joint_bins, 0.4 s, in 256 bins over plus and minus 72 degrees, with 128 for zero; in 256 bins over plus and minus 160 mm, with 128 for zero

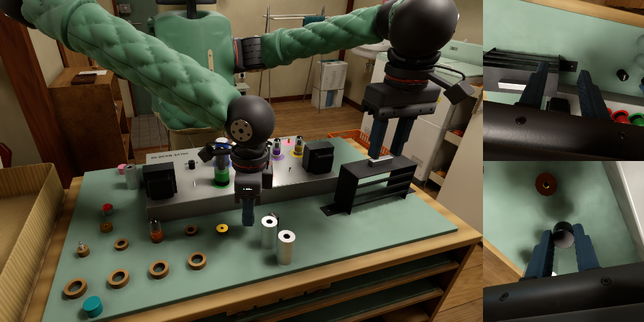R joints 119 16 -127 87 -59 67 -17, 853 4 59, 0 0 -100, -95 31 0, 24. L joints 114 37 -105 79 108 -92 40, 909 246 209, 0 0 -100, 0 -100 0, 36. Torso joints 488. Base. Camera 1303 -129 470, -83 22 -51, 25 97 0

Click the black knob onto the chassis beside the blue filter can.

138 132 132 133 133 136 129 26 128 128 128 128 128 128 128 84 128 128 128 128
